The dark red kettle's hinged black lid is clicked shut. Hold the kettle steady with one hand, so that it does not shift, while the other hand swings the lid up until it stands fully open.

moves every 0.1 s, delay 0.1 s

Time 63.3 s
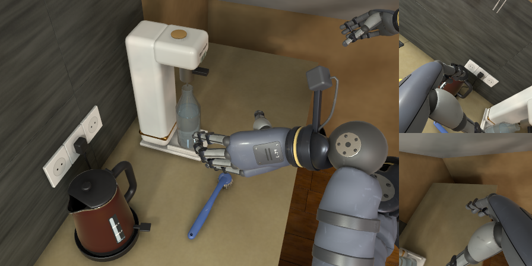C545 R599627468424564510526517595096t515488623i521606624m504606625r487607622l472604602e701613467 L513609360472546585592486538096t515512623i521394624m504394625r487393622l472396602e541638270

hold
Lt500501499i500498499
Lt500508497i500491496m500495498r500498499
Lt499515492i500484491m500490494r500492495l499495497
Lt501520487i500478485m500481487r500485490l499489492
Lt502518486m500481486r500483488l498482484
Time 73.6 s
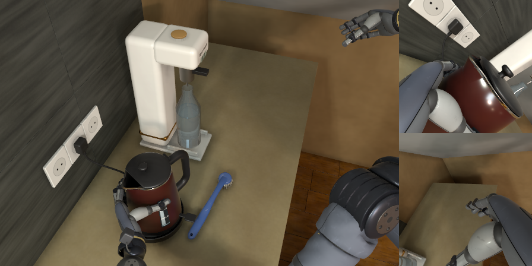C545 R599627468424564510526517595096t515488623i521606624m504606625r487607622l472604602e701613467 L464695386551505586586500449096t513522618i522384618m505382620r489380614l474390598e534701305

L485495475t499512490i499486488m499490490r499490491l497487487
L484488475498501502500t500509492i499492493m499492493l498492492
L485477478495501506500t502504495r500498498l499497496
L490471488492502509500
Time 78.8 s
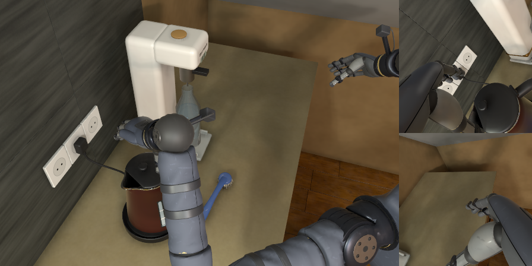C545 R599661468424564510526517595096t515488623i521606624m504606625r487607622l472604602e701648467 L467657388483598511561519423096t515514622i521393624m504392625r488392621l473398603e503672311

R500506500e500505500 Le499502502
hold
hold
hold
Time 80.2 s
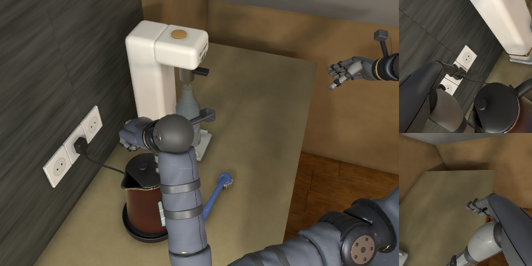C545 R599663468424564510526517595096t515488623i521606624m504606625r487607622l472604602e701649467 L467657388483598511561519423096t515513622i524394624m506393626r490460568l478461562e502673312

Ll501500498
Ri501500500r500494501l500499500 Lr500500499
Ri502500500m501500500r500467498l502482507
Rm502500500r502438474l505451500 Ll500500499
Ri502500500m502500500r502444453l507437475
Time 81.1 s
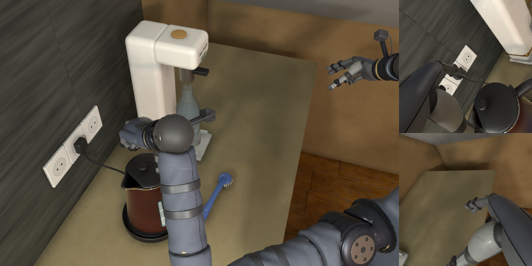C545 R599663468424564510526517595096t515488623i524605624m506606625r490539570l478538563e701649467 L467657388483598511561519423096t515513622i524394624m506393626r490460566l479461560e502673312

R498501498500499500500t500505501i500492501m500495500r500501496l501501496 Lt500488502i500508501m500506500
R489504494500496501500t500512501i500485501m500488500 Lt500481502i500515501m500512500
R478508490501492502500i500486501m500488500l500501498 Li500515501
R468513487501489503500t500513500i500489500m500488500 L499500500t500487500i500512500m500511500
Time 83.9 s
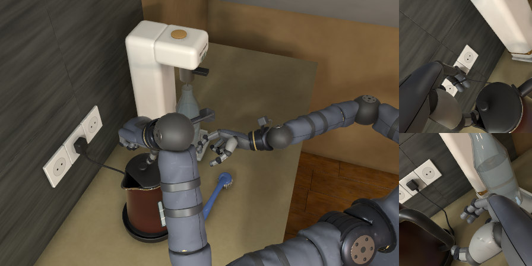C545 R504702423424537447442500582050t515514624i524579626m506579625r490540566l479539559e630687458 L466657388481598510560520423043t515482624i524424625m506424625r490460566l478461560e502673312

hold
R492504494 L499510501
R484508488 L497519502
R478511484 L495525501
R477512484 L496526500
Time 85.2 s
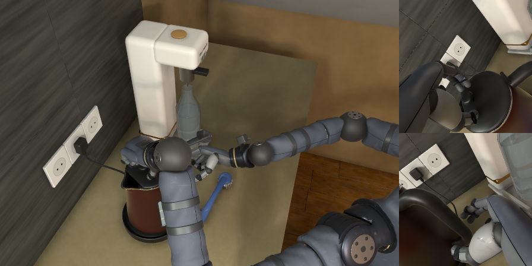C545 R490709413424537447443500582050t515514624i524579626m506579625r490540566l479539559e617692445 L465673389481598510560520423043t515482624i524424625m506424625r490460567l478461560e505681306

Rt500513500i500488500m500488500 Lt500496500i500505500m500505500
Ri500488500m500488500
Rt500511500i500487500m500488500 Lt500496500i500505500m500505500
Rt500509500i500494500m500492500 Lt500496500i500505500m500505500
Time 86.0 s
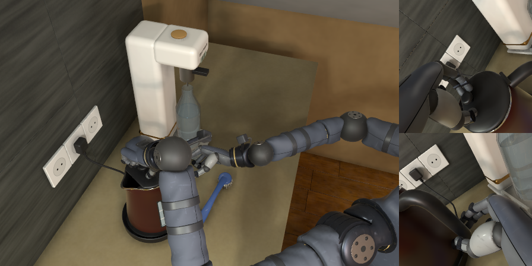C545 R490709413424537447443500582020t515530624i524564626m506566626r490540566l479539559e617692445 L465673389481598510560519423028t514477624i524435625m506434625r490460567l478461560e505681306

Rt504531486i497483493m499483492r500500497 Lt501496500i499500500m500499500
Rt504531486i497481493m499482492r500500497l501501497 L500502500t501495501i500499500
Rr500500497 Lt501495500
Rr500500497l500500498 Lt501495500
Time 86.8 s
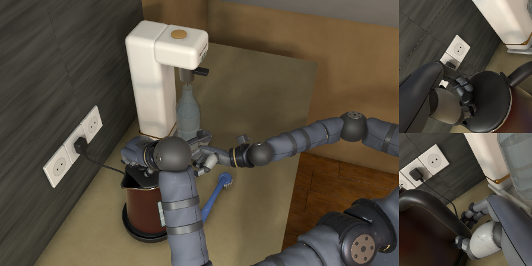C545 R490709413424537447443500582016t515532623i524563625m505564625r491540559l479540553e617692445 L465673389481598509560519423021t515470625i524434626m506433626r490460567l478461560e505681306

hold
Rr499501499l500501499 Lt501497500i500502500m500501500
Lt502486495i499509498m500507498r500500498l501500498
Lt504473488i498515495m500514494r500500497
Rr500501499l500501499 Lt505464481i497519492m499518492l501499497
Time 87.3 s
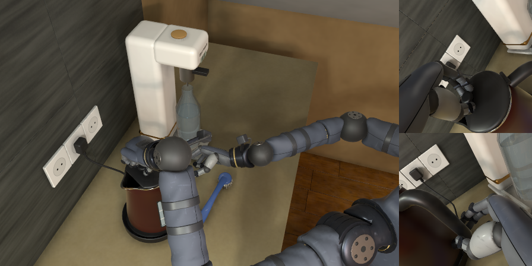C545 R490709413424537447443500582016t515532623i524563625m505564625r490542557l478541552e617692445 L465673389481598509560519423015t514466625i524436626m506435625r490460566l479461559e505681306

Li497518493r500500497l501500497
Lt505466483i496518493r500500497l501500497
Lr500500497l500500498
Lr500500497l500500498
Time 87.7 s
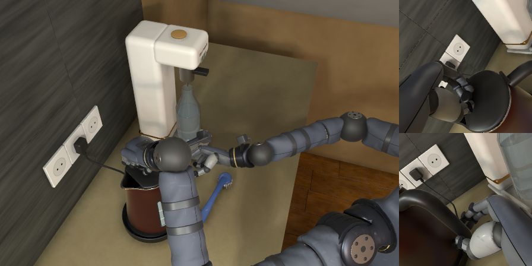C545 R490709413424537447443500582016t515532623i524563625m505564625r490542556l478542551e617692445 L465673389481598509560519422012t514464624i524437625m505435625r490460562l479461556e505681306

hold
Lr500499497l500499498
hold
hold
Li498519493r500499498l500499498
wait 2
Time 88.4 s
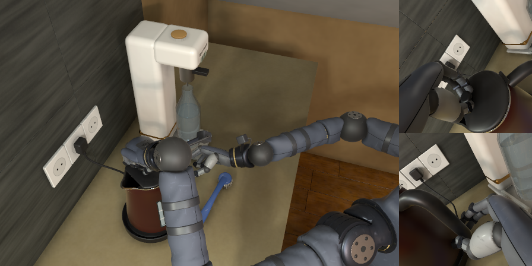C545 R490709413424537447443500582016t515532623i524563625m505564625r490542556l478542551e617692445 L465673389481598509560519422012t514464624i524438625m505435625r490459557l478459552e505682306

Lr499499499l500499499
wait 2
L499498500
R500501501 L499496500
L500493500499500502500
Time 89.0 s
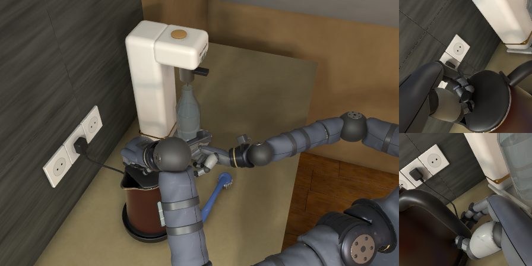C545 R490709413424537447442500582016t515531623i524563625m505563625r490542556l478542551e617692445 L464673389481598509560519422012t514464624i526438625m505436625r490458556l478458551e505681306

Rt503531486m500484493r500501500 L500490500498500503500
L502487501496500505500
L505487503495500506500
L506489505494499507500
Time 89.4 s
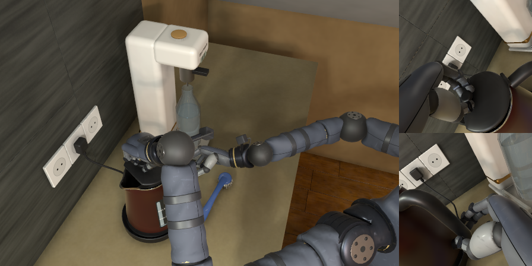C545 R490709413424537447442500582017t515531623i524563625m506563625r490543556l478542551e616692444 L465670390475597504559518421011t514463624i526438625m505436625r490458556l478458551e504679308

L507489506493499508500
L509488508492500509500i495519492r500499500
L511488509491500510500
R501500501 L512488511490500511500
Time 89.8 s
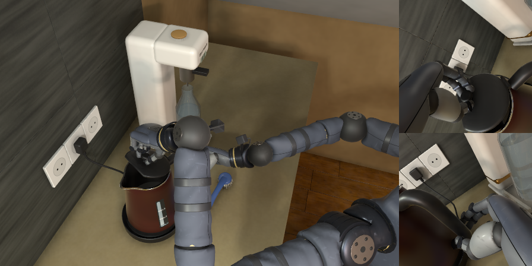C545 R490709413424537447442500582016t515531623i524563625m506563625r490543556l478542551e616692445 L468665392463592492557516420010t514462623i526437626m504436625r490457556l478458551e502673313

L513490512490500511500t506470485i494521491m501516493
L513492513490500512500i494523490m501511495
L514493513490501512500
L515495513491501511500
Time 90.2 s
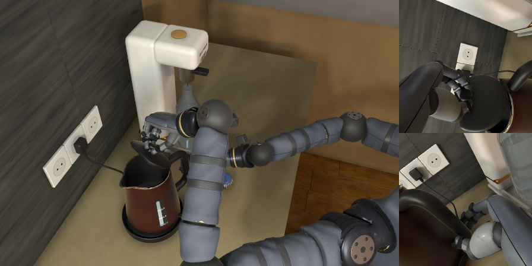C545 R490709413424537447443500582016t515531623i524562625m506563625r490543556l478542551e616692445 L473662396447582478555513417007t513460622i525435626m505440624r490457556l478458551e501665319

L515497513491501510500
L514498513491500509500
L513500512492500508500e498491516
L512501511494501507500t508473487i495525490e499493514
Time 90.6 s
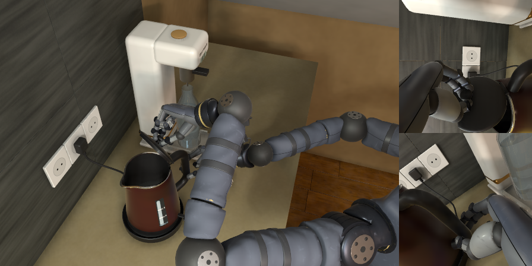C545 R490709413424537447443500582016t515531623i524562625m506563625r490543556l478542551e617692445 L478660400436570468553510416007t512459622i525435626m505439624r490457556l478458551e500659326

L511502510494501506500
L509502508495501505500
L507503507497501503500i494525489m501513493
L504503504499501501500
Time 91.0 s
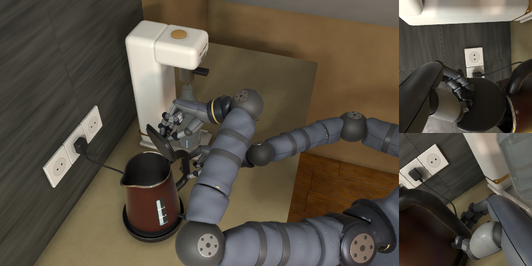C545 R490709413424537447443500582016t515531623i524562625m506563625r490543556l478542551e617692445 L481660403430561463552509415007t513459622i528437626m505439624r490457556l478458551e500656330

Lt509473487i492525488
hold
hold
hold
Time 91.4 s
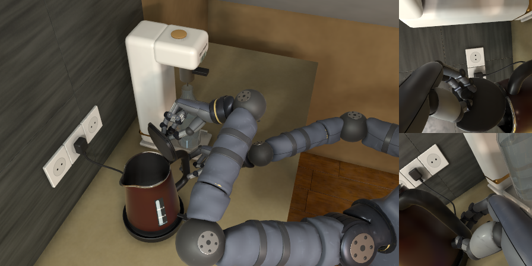C545 R490709413424537447443500582016t515531623i524562625m506563625r490543556l478542551e617692445 L481660403429560463552509415005t513459622i530440625m506439624r490457556l478458551e500656330

Lt510473487i489523489
hold
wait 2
Lt510477489i490523489m500512494
Lt504490497i495509497m500505498
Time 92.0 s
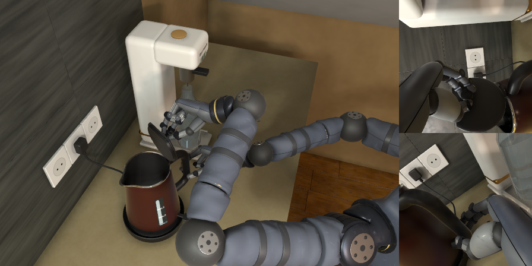C545 R490709413424537447443500582016t515531623i524562625m506563625r490543556l478542551e617692445 L481660404429560463552509415005t513459622i530440625m506438624r490457556l478458551e500656330

Lt500501500i500499500m500499500
Lt500502500i499497500m500498500
Lt500503500i500497500m500497500
Lt500505501i500497500m501496500
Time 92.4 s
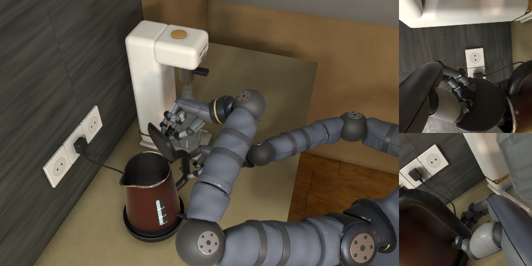C545 R490709414424537447443500582016t515531623i524562625m506563625r490543556l478542551e617692445 L481660404429560463552509415009t513460622i530437625m505437625r490457556l478458551e500656330

Lt501516502i499491500m501488500r500501502l500501503
Lt503519502i498492500m501488500r500502506
Lt504520501i496494500m501489500r500501505l501502506
Lt502507500i496498500m500498500r500501503l501501503
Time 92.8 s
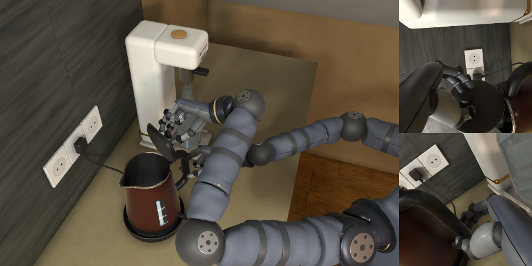C545 R490709413424537447443500582016t515531623i524562625m506563625r490543556l478542551e617692445 L481661404429561464551508415038t515479624i528428625m507423625r490459561l478459554e500656330

Rt502527489i498484494m500487495 Lt501500500i496500500m500504500r500500502
Rt501512497i499493498m500494498 L503495501r500500502l500500502
R500499500t500499500i500501500m500501500 L507487503r500500502
R501498500t500498500i499502500m499502500 L512479502502500497500r500500502
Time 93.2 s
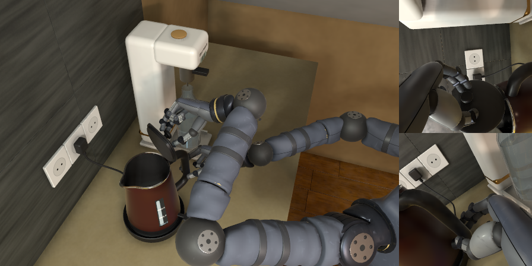C545 R490709414424537447443500582018t515530624i524563625m506564625r490543556l478542551e617692445 L482658405430561464551508415036t516479624i524428625m506427625r490459563l478460557e501654331

R501498500t500498500i500503500m500503500 L516476500504500494500r500500502l500500502e507479502
R507496504t500497500i500504500m500504500 L519474495507500491500r500500502e510477495
R514494509t500489500i500510500m500510500r500498503l501498502 L521474492510500489500e511479489
R523491513t500485500i500515500m500514500r500497504l500499502 L522476491511500488500r500501501l501501501e510483487
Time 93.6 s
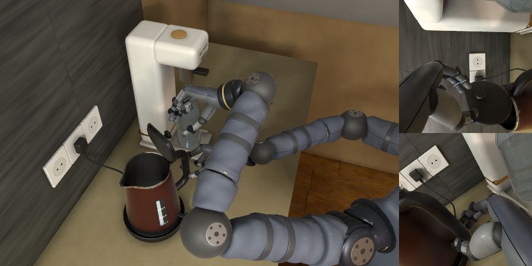C545 R493708415424537447443500582028t515526624i524569626m506569625r490543557l478542551e619691448 L490648403438573470553510416036t516479624i524428625m506427625r490459565l478460559e504646329

R530487515i500512500m500511500r500498506l500499504 L521477491511500487500e510485486
R537483516l500499503 L518479490510500487500e510487486
R543480517t500498501r500500503l501497504e537485531 L517481490510500488500e509490487
R545479517r500500502l501498503 L512487494507500492500
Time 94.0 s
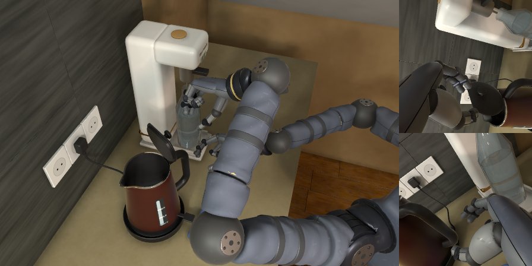C545 R508701422424537447443500582052t515513624i524580626m506580625r490540562l478540556e632688460 L499640400453586483555513417036t516479624i524428625m506427625r490460566l479461560e508640324

R544480516r500500502l501499503
R538483514r500500502
R531486512r500500502
R519492506r500500502l500500501
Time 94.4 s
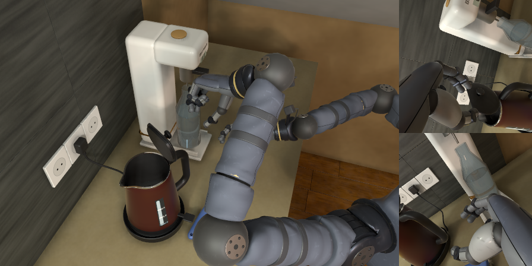C545 R525693428424537447443500582052t515514625i524581626m506580625r490540565l479539558e647683469 L500638400455588485555514418036t516479624i524428625m506427625r490460566l479461560e509640323

hold
L500500499
R499500500
hold
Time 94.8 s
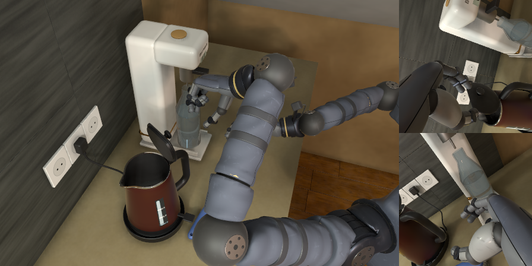C545 R526693428424537447443500582052t515514625i524581626m506580625r490540566l479539559e649682469 L500639399455588485555514418036t516479624i524428625m506427625r490460566l479461560e509640323

R500497501 L501497500
R500493500e500491500 L501493500e501493500
R500488500e500486500 L500488500e500487500
R501484499e500482500 L500483500e499482500
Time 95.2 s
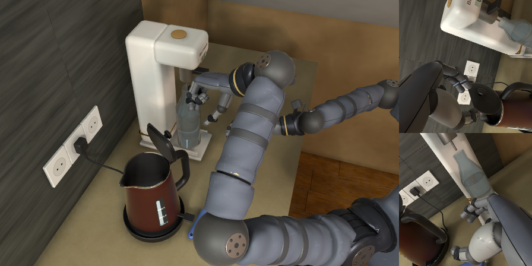C545 R526690429424537447442500582052t515514625i524581626m506580625r490540566l479539559e649679469 L500636399455588485555514418036t516479624i524428625m506427625r490460566l479461560e509637323

R501480500e500479500 L500479500e500479500
R500475500e500476500 L501475500e501476500
R500472500e500474500 L501473500e502475501
R500475500e500476500 L501475500e501477501
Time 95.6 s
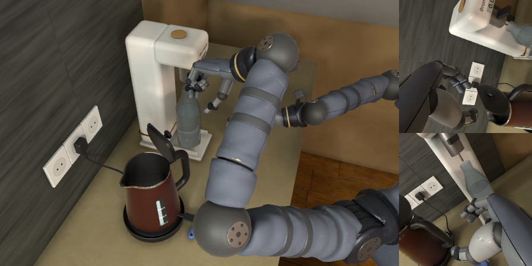C545 R526679429424537447443500582052t515514625i524581626m506580625r490540566l479539559e649668469 L500625399455588485555514418036t516479624i524428625m506427625r490460566l479461560e509627323

R500479500e500479500 L500479499e500479500
R500479500e500480500 L500480500e500479500
R500478500e500479500 L500479500e500479500
R501480500e500480500 L500479500e500479500
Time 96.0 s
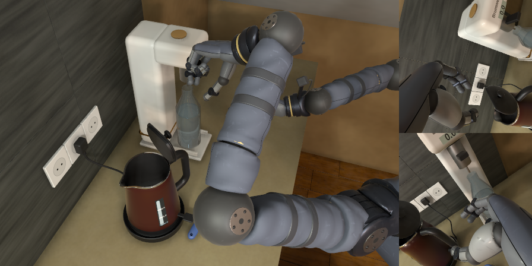C545 R526670429424537447443500582052t515514625i524581626m506580625r490540566l479539559e649659469 L500616399455588485555514418036t516479624i524428625m506427625r490460566l479461560e509618323

R501480500e500479500 L500479500e500479500
R500479500e500479500 L500479500e500479500
R500479500e500479500 L500480500e500479500
R500479500e500480500 L500480500e500479500
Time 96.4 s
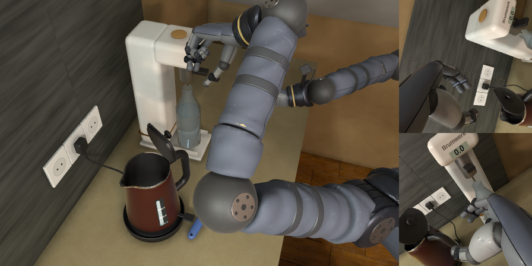C545 R526660429424537447443500582052t515514625i524581626m506580625r490540566l479539559e649650469 L500606399455588485555514418036t516479624i524428625m506427625r490460566l479461560e509609323

R500479500e500480500 L501479500e500479501
R500479500e500479500 L501479500e500479501
R501479500e500478500 L500478500e500479500
R501480500e500479500 L500479500e500479500
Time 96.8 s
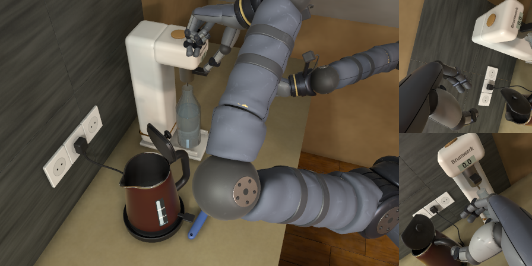C545 R526651429424537447443500582052t515514625i524581626m506580625r490540566l479539559e649641469 L500596399455588485555514418036t516479624i524428625m506427625r490460566l479461560e509600323

R500479500e500480500 L500479500e500479500
R500479500e500480500 L501480500e500479500
R500479500e500479500 L500480500e500479500
R500482500e500481500 L500481500e499480500
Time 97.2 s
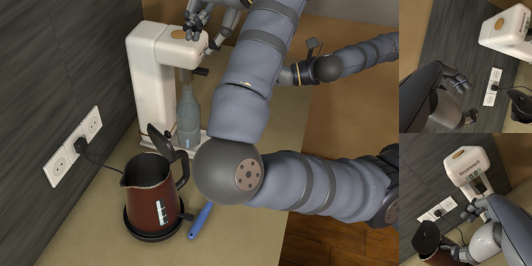C545 R526642429424537447443500582052t515514625i524581626m506580625r490540566l479539559e649632469 L500588399455588485555514418036t516479624i524428625m506427625r490460566l479461560e509591323

R500485500e500484500 L500485500e498483499
R500491500e500490500 L501491500e499489499
hold
L500499500
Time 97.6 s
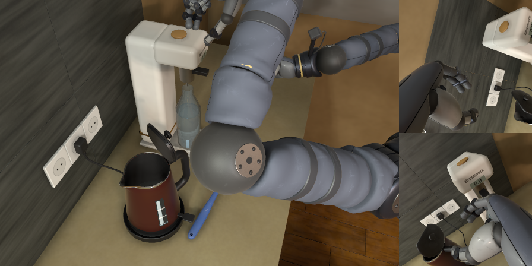C545 R526639429424537447443500582052t515514625i524581626m506580625r490540566l479539559e649628469 L500585399455588485555514418036t516479624i524428625m506427625r490460566l479461560e509586323

hold
R501498500
hold
Li500499500
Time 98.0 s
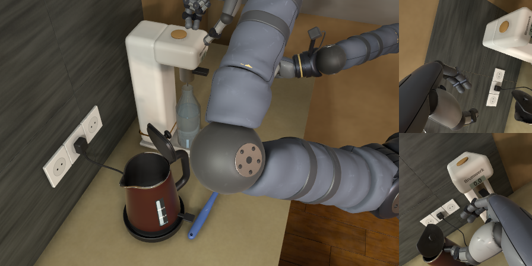C545 R526639429424537447443500582052t515514625i524581626m506580625r490540566l479539559e649628469 L500585399455588485555514418036t516479624i524428625m506427625r490460566l479461560e509586323

Lt499506502i500490501m500497501r500500501
Lt498525501i500472498m500481500r499498514l500501505
Lt500544492i498454488m499466495r497475542l499493529
R500500500 Lt500547483i497457484m498452486r495435545l494460545
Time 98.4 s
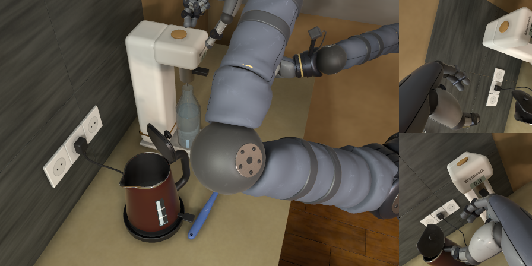C545 R526639429424537447443500582052t515514625i524581626m506580625r490540566l479539559e649628469 L500585399455588485555514418080t514501625i524402623m506410625r489458583l479463568e509586323

Lt500535481m498460483r498418525l489422525
Li499485490r500438502l488422498
Lt500506494m499490494l495450479
Lr501486493l501483485
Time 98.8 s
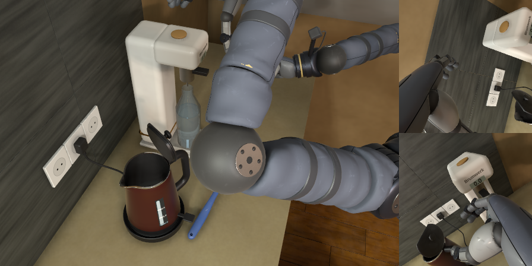C545 R526639429424537447443500582052t515514625i524581626m506580625r490540566l479539559e649628469 L500585399455588485555514418096t515536607i522371607m504370609r487377609l467378587e509586323

L498501500501499500500l502494494
L489506501506496500500
L479513503511492500500l500499499
L472518503514490501500
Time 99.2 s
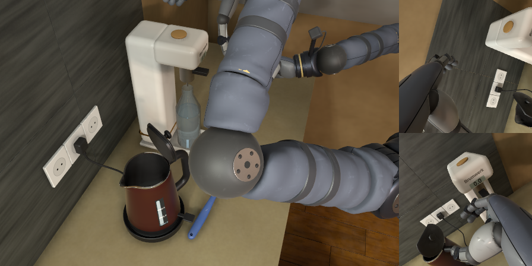C545 R527639429424537447443500582052t515514625i524581626m506580625r490540566l479539559e649628469 L496587400456589490560521423096t515536607i522371607m504370608r487370605l469375583e507590321

L469519502515490501500
L470520500516490501500
L472520498516489501500
L473521497516489501500
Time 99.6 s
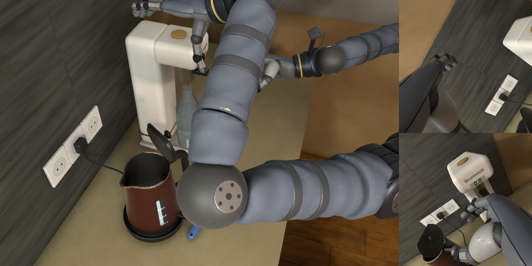C545 R526639429424537447443500582052t515514625i524581626m506580625r490540566l479539559e649628469 L483596401455589503570538440096t515536607i522371607m504370609r487370605l469375584e504602317

L473521495516490502500
L473522493516490502500
L474522491516490502500
L476523489516490502500
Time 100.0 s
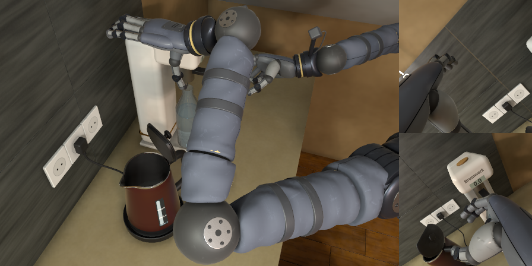C545 R526639429424537447443500582052t515514625i524581626m506580625r490540566l479539559e649628469 L471605399451586518577551462096t515536607i522371607m504370609r487370605l469375584e502618312

L478523487516490502500
L480524485516490503500
L481525483516490503500e511540486
L483526481516490503500
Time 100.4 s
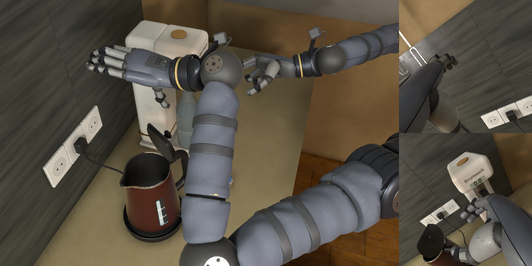C545 R526639429424537447443500582052t515514625i524581626m506580625r490540566l479539559e649627469 L461615393445578530579561487096t515536607i522371607m504370609r487370605l469375584e505636306

L485526479516489503500
L488527477516490504500
L490528476516490504500
L494529474516490504500
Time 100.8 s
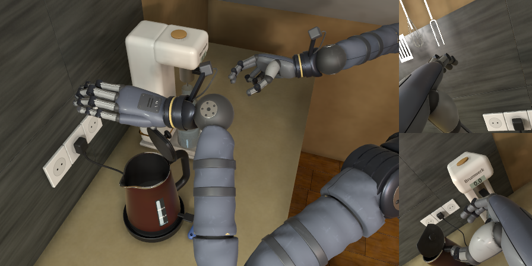C545 R526639429424537447443500582052t515514625i524581626m506580625r490540566l479539559e649628469 L455627383436566538575564515096t515536607i522371607m504370609r487370605l469375584e514655301

L497530473515490504500e533541488
L500532472515490504500e537540489
L503533472516490505500e542541492
L507535472516490505500e548543496
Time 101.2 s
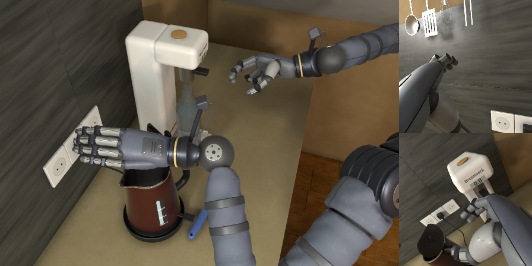C545 R526639429424537447443500582052t515514625i524581626m506580625r490540566l479539559e649628469 L455640371426552542567563540096t515536607i522371607m504370609r487370605l469375584e531673296

L512536473516491504500e554541499
L517538474517491504500e560539504
L521540477517491504500e565536509
L526542482517492503500e569533515
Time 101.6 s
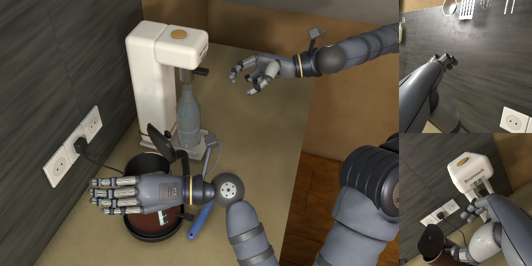C545 R526639429424537447443500582052t515514625i524581626m506580625r490540566l479539559e649627469 L461656360417537543556553563096t515536607i522371607m504370609r487370605l469375584e556690298

L529544488518493502500e569526518
L532544496518495501500e559513510
L534543503518497500500e544501499
L535541511519498499500e529495493
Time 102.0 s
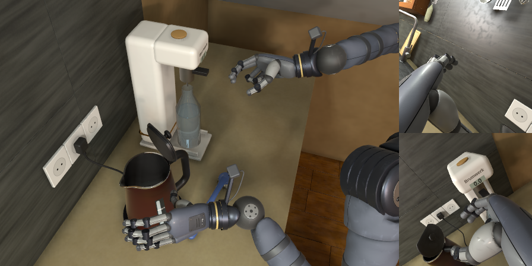C545 R526639429424537447443500582052t515514625i524581626m506580625r490540566l479539559e649628469 L475674358413524544550535579096t515536607i522371607m504370609r487370605l469375584e581697302

L535538517520499499500e515494492
L534533522519500498500e502495492
L531528526517501498500e492497494
L526522526515502498500e485499497
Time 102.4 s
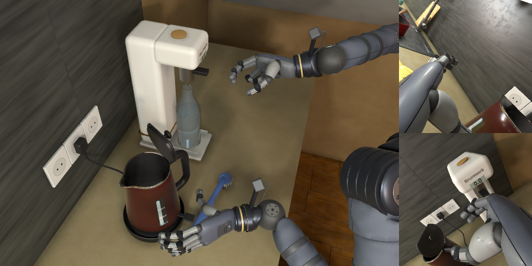C545 R526639429424537447443500582052t515514625i524581626m506580625r490540566l479539559e649627469 L490688367413513548550511586096t515536607i522371607m504370609r487370605l469375584e584695299

L520516522512502498500e489502501
L510508512507502498500
L503502504
L500500500500500500500
